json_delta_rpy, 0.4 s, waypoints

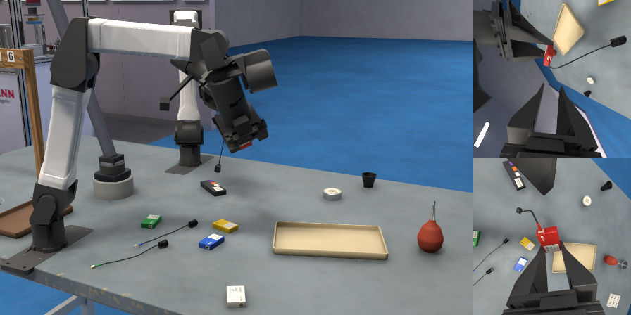R 380 -56 195, 9 50 -86, 76 52 38, 29. L 323 7 242, 89 -11 -45, -27 66 -70, 29. Camera 794 -1046 479, -38 88 -29, 92 40 0

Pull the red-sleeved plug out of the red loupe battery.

{"right": {"position": {"x": 24.9, "y": 33.9, "z": -21.5}, "rotation": {"roll": -0.5, "pitch": 13.2, "yaw": -11.3}, "grip": 0.33}, "left": {"position": {"x": 20.8, "y": -3.5, "z": -7.6}, "rotation": {"roll": -0.3, "pitch": -0.2, "yaw": 0.1}}}
